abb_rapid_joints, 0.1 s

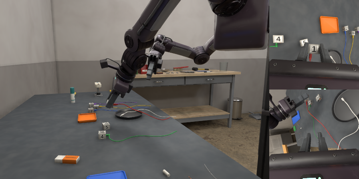R joints 47 10 -55 89 -72 -6 -65, 397 176 193, -23 77 -60, 38 -50 -78, 18. L joints 66 100 -102 122 -19 -23 -41, 430 410 108, 58 3 -81, 58 -72 39, 29. Torso joints 835. Camera -85 935 277, 59 -79 -16, -80 -60 -1
T_ROB_R: MoveAbsJ [46.8,10.4,-54.9,88.7,-71.7,-6.0,-64.7], vmax, fine, tool0;
T_ROB_R: g_MoveTo 17.7;
T_ROB_L: MoveAbsJ [65.8,99.6,-102.4,121.5,-19.2,-23.1,-41.0], vmax, fine, tool0;
T_ROB_L: g_MoveTo 29.3;
Set_torso [835.3];

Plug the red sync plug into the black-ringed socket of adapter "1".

T_ROB_R: MoveAbsJ [46.7,10.4,-54.9,88.7,-71.7,-6.0,-64.8], vmax, fine, tool0;
T_ROB_L: MoveAbsJ [65.9,95.9,-98.5,113.2,-28.0,-23.0,-49.0], vmax, fine, tool0;
T_ROB_L: g_MoveTo 0.0;
